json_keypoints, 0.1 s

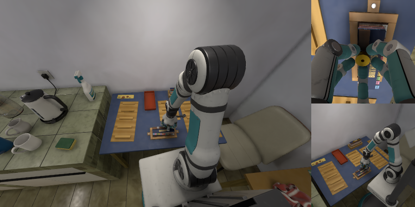R 388 -28 84, 1 0 -100, -49 87 0, 28, tips 0 -22 146, 21 -7 146, 14 18 147, -13 18 147, -22 -7 146. Base. Camera 16 168 844, 62 -16 -77, -24 -97 0
{"arm": {"points": [386.9, -28.1, 204.3, 399.6, -48.9, 84.3, 376.0, -6.7, 84.2], "thumb": [0.0, -21.8, 146.5], "index": [21.2, -6.6, 146.1], "middle": [13.6, 18.2, 146.7], "ring": [-13.0, 17.9, 146.5], "little": [-21.6, -7.1, 146.4]}, "base": [0.0, 0.0, 0.000]}

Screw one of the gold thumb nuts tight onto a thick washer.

{"arm": {"points": [387.1, -27.9, 203.5, 407.5, -42.0, 83.6, 367.7, -14.0, 83.5], "thumb": [0.0, -21.4, 146.5], "index": [20.8, -7.0, 146.1], "middle": [13.2, 18.2, 147.2], "ring": [-13.2, 17.9, 146.5], "little": [-21.0, -6.8, 146.9]}}
